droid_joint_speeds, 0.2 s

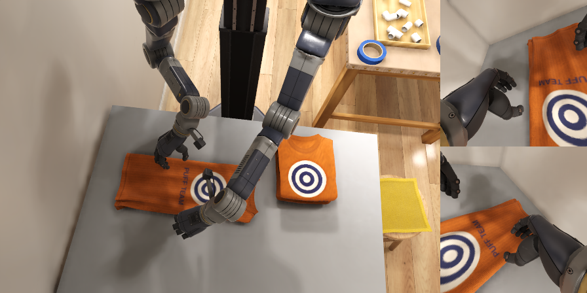R joints -53 -14 19 113 -33 -91 96, 364 -175 857, 17 11 -98, 51 -86 -1, 48, tips 15 15 124, 21 78 125, 4 78 125, -12 79 121, -27 81 109. L joints -20 42 -5 49 32 -69 -43, 544 -88 858, -12 -3 -99, -44 90 3, 48, tips 15 -15 124, 21 -78 125, 4 -78 125, -12 -79 122, -28 -80 109. Torso joints 654. Base. Camera 716 38 1890, -38 -6 -92, -13 99 -1

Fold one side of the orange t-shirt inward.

[-0.06, 0.29, -0.26, -0.31, -0.26, -0.45, 0.63, 0.50, 0.000, 0.000, 0.000, 0.000, 0.000, 0.000, 0.000, 0.000, 0.000, 0.000, 0.000, 0.000, 0.000, 0.000, 0.000, -0.06, 0.12, -0.02, -0.34, 0.28, -0.02, -0.57, 0.49, 0.000, 0.000, 0.000, 0.000, 0.000, 0.000, 0.000, 0.000, 0.000, 0.000, 0.000, 0.000, 0.000, 0.000, 0.000, 0.000, 0.000, 0.000, 0.00]
